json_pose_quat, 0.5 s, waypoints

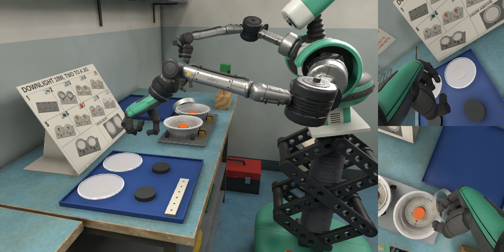R 595 -75 923, -55 33 -76, 80 -6 -60, 11, tips 15 28 124, 15 65 125, 6 43 75, -10 40 67, -21 39 60. L 591 469 904, -1 0 -100, -98 -18 1, 14, tips 17 -26 106, 18 -68 108, 6 -44 74, -10 -40 66, -21 -39 59. Base. Camera 279 1168 1229, 22 -91 -36, -97 -24 0
{"right": {"position": [0.595, -0.075, 0.923], "rotation": [0.325, -0.718, -0.605, 0.113], "gripper": 0.011, "thumb": [0.015, 0.028, 0.124], "index": [0.015, 0.065, 0.125], "middle": [0.006, 0.043, 0.075], "ring": [-0.010, 0.040, 0.067], "little": [-0.021, 0.039, 0.060]}, "left": {"position": [0.591, 0.469, 0.904], "rotation": [0.004, 0.767, -0.642, -0.001], "gripper": 0.014, "thumb": [0.017, -0.026, 0.106], "index": [0.018, -0.068, 0.108], "middle": [0.006, -0.044, 0.074], "ring": [-0.010, -0.040, 0.066], "little": [-0.021, -0.039, 0.059]}, "base": [0.000, 0.000, 0.000]}

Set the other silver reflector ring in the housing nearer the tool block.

{"right": {"position": [0.606, -0.091, 0.923], "rotation": [0.384, -0.843, -0.352, 0.137], "index": [0.015, 0.066, 0.126], "middle": [0.006, 0.044, 0.075]}, "left": {"rotation": [0.004, 0.766, -0.643, 0.000], "gripper": 0.015, "index": [0.017, -0.068, 0.108], "middle": [0.006, -0.043, 0.074], "ring": [-0.010, -0.040, 0.065]}}
